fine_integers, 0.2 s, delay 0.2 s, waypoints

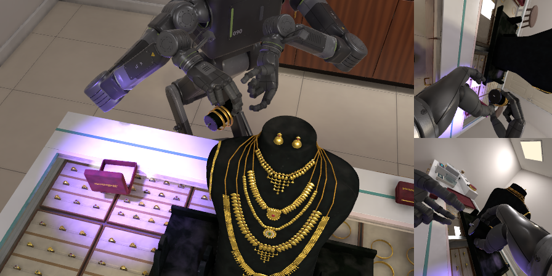R 422 -300 269, 49 12 -87, 84 22 50, 38, tips 15 20 124, 24 72 125, 6 72 125, -10 43 56, -22 42 51. L 399 -216 265, 28 -96 0, -48 -14 86, 66, tips 15 -6 124, 24 -87 126, 7 -87 125, -10 -40 66, -21 -39 60. Camera 1152 -802 1111, -58 35 -73, 51 86 1
42239,-30011,26858,16849,21849,5830,3758,1521,1979,12427,2405,7232,12506,605,7243,12510,-980,4304,5559,-2172,4163,5114,39934,-21645,26538,15959,-1979,6340,6592,1501,-627,12442,2363,-8694,12562,672,-8745,12506,-1007,-4022,6621,-2143,-3888,5986

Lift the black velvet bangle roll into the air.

42353,-29859,26831,16806,22016,5737,2327,1802,5131,11463,2240,5688,12115,546,5702,12003,-990,4326,5519,-2101,4076,5189,40012,-21560,26642,15953,-1983,6346,6633,1512,-602,12441,2362,-8605,12560,627,-8695,12520,-1020,-4045,6599,-2140,-3884,6003
